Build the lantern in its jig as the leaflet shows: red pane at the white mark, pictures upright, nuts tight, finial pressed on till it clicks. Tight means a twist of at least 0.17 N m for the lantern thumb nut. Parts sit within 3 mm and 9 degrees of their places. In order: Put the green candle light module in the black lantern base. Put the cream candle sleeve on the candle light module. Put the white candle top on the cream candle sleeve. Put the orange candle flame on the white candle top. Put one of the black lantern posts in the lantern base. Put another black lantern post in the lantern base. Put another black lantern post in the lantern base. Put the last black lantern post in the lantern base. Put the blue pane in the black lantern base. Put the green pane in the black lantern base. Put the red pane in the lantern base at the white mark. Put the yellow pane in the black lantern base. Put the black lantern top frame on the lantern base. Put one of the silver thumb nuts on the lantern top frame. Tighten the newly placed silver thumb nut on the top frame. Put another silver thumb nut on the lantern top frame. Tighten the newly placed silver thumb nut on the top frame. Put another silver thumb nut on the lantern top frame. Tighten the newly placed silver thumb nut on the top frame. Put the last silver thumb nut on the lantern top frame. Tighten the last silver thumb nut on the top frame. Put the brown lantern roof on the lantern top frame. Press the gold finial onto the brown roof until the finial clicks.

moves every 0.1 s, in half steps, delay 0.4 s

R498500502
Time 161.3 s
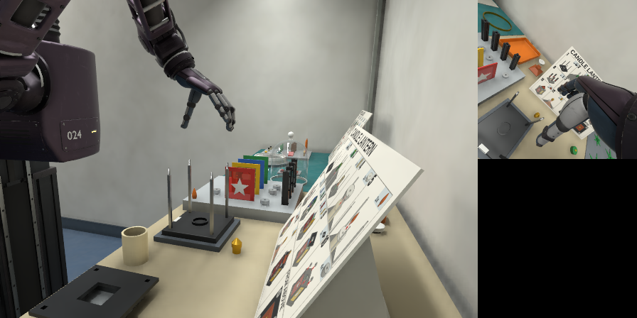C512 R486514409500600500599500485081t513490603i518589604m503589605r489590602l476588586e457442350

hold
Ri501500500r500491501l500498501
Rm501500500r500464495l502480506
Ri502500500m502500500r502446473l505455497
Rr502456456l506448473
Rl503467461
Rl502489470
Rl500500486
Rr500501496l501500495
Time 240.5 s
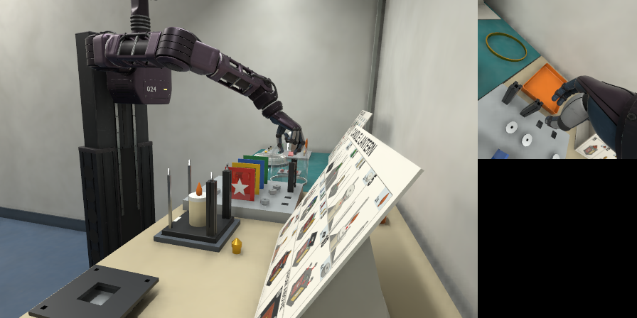C512 R542539474499600500595501470029t512519605i520560605m505560605r491534555l482532550e464471444

R498506501
hold
hold
hold
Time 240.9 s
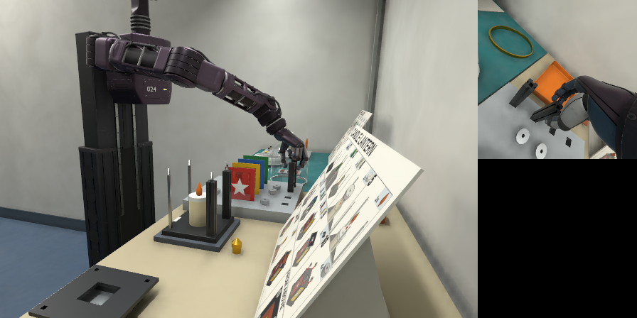C512 R545550476499600500595501470029t512519605i520560605m505560605r491534555l482532550e467481451

Rt500505500i500494500m500495500
hold
Rt500505500i500494500m500495500
Rt500505500i500494500m500495500
Rt500504500i500494500m500495500
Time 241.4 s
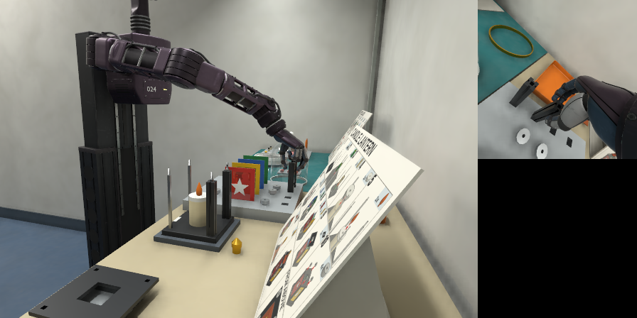C512 R545551476500600500595500470028t512519605i520560605m505560605r491534555l482532550e467482451

Rt500502500m500495500
R499494503t501504499i499497499m500499499
R499472503t501510497i499496498m500497498r500500499l500501499
R498444501t502516495i498494497m500495497r500500497l501500498e498460487
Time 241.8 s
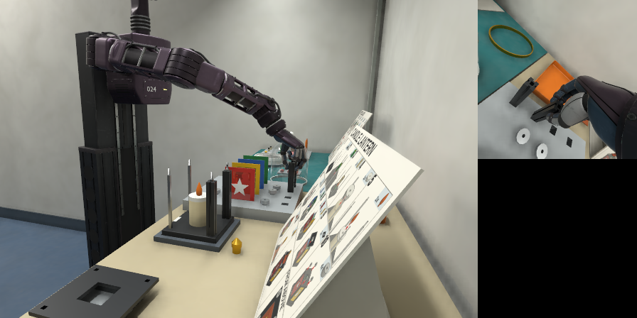C512 R545551476500600500595500470016t512524605i520552606m505553605r491534555l482532550e467482451

R491414497t502517494i499492497m500494497e493438476
R485396491t501516495m499493497l501501498e486428468
R472390480502500499500t501515495i499491497r500500498l501500498e474428457
R459394467r500500498
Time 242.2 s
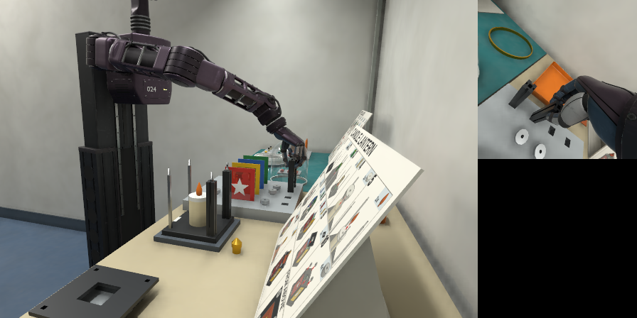C512 R545547476500600500595500470014t512525605i520551606m505552605r491534555l482533549e467481451

R439412451r500500498l500500498
R427428443500500500500
R415448434502500499500r500500498l500500498e418462427
R411464427e406472426
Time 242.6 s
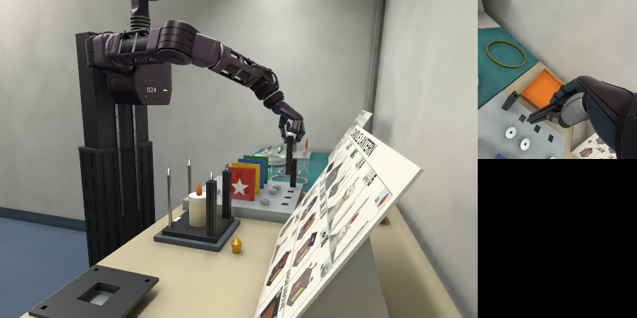C512 R541527473501600500595499470013t512526604i521551605m505552605r492534552l483533546e465467445

R407478425502500499500e400484432
R406486426t502515495r500501498l500501499e394496438
R406488426502500499500e387498445
R407488425e384500454
